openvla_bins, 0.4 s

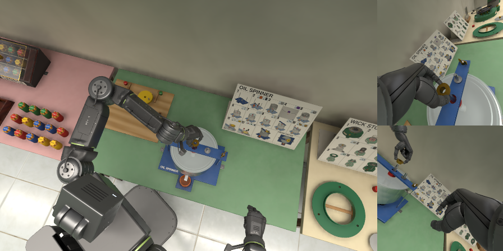R 217 323 856, 6 3 100, 27 -96 2, 15, tips 12 20 104, 13 59 106, 5 37 62, -8 34 55, -18 33 50. L 29 74 1003, 8 51 86, -83 51 -22, 17, tips 13 -19 104, 12 -59 105, 5 -38 53, -9 -35 47, -18 -35 43. Base. Camera 2055, 3 -36 -93

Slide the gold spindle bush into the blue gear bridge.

128 128 128 128 128 128 47 128 128 128 128 128 128 128 128 128 128 128 128 128 128 128 128 128 129 129 127 127 5 128 128 128 128 128 128 128 128 128 128 128 128 128 128 128 128 128 128
